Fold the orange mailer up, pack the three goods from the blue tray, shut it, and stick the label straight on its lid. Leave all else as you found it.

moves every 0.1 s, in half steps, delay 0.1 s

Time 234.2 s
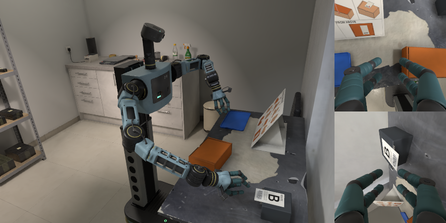C524 R570684454590540515457588519029t519478631i519523631m481522631r481477631e459631478 L578657590529590467444488418034t518525631i519475631m481474631r481525631e557601685

R541526511
R545522510
R545520510
R546520508
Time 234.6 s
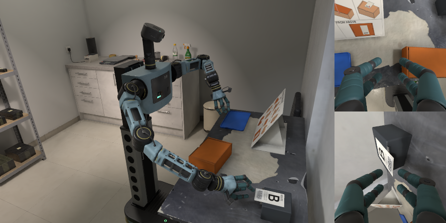C524 R577689455590541516457588519029t519478631i519523631m481522631r481477631e469634483 L578657590529590467444488418034t518525631i519475631m481474631r481525631e557601685

R543518509
R531514508
hold
hold
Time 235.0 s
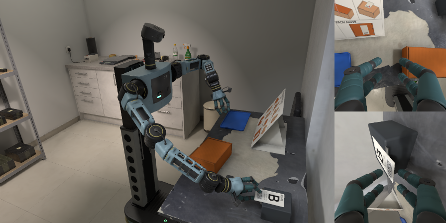C524 R584692456590541516457588519029t519478631i519523631m481522631r481477631e481635490 L578657590529590467444488418034t518525631i519475631m481474631r481525632e557601685

hold
hold
hold
hold
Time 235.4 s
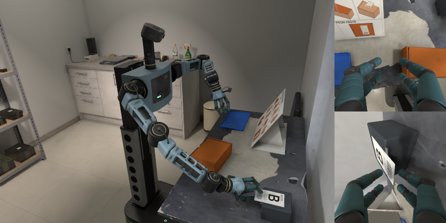C524 R584693456590541515457588519029t519478631i519523631m481522631r481477631e481635490 L578657590529590467444488418034t518525631i519475631m481474631r481525632e557601685

hold
R494494505
hold
hold
hold
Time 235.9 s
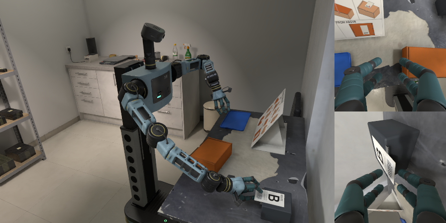C524 R584692456590541515457588519029t519478631i519523631m481522631r481477631e479635489 L578657590529590467444488418034t518525631i519475631m481474631r481525632e557601685

hold
Rt500506500i500494500m500496500r500505500
hold
Rt500506500i500494500m500495500r500505500
Rt500506500i500494500m500496500r500505500
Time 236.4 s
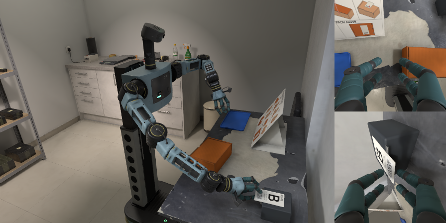C524 R584692456590541515457588519020t519483631i519519631m481519631r481481631e479635489 L578657590529590467444488418034t518525631i519475631m481474631r481525632e557601685

Rt500506500i500494500m500496500r500505500
Rt500506500i500494500m500496500r500505500
Rt500506500i500494500m500496500r500505500
Rt500506500i500494500m500496500r500505500
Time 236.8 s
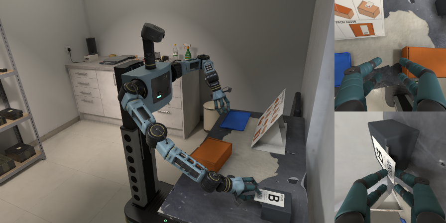C524 R584692456590541515457588519007t519489631i519512631m481515631r481486631e479635489 L578657590529590467444488418034t518525631i519475631m481474631r481525632e557601685

Rt500506500i500494500m500496500r500505500
Ri500494500m500496501r500505500
Rt500501499i500495499m500496500r500505500
Ri500497499m500495500r500505500
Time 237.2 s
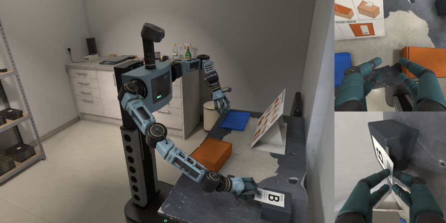C524 R584692456590541515457588519000t519493632i519509633m481511631r481492631e479635489 L577657590529590467444488418034t518525631i519475631m481474631r481525631e557601685

Rm500494500
Rt500508497i500488495m500491496r500509496
Rt500521489i500470482m500474484r500526483
Rt500530479i500458465m500462467r500539466
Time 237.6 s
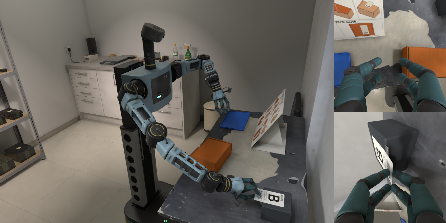C524 R584692456590541515457588519000t519494631i519507632m481506631r481495631e479635489 L578657590529590467444488418034t518525631i519475631m481474631r481525632e557601685

Rt500532476i500456459m500460463r500541461
Rt500531477
Rt500530478r500540462
hold
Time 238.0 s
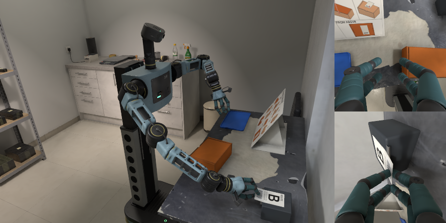C524 R584692456590541515457588518000t518496630i519505631m481505630r481496630e479635489 L578657590529590467444488418034t518525631i519475631m481474631r481525632e557601685

hold
Rm500461464
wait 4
R496498501
R497484501
R500470500
R501456498
R503448497
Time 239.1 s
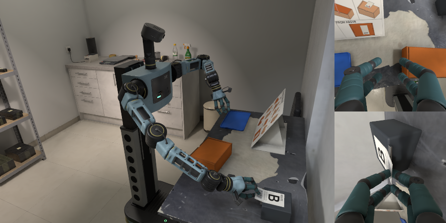C524 R585689456590541515457588519000t518496630i519505631m481505630r481496630e477634486 L578657590529590467444488418034t518525631i519475631m481474631r481525632e557601685

R506442495
R509438497
R511434497
R512430495
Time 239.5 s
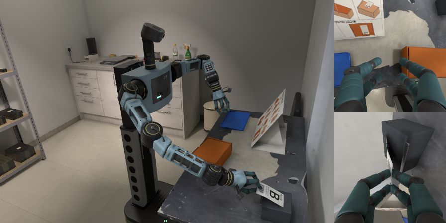C524 R586681455590541515457588519000t518496630i519505631m481505630r481496630e474629482 L578657590529590467444488418034t518525631i519475631m481474631r481525632e557601685

R507426498
R503426499
R499444502
R497468501
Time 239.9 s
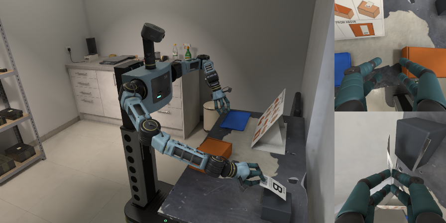C524 R587668455590541515457588519000t518496630i519505631m481505630r481496630e471623478 L578657590529590467444488418034t518525631i519475631m481474631r481525632e557601685

hold
hold
hold
R481498542500502500500
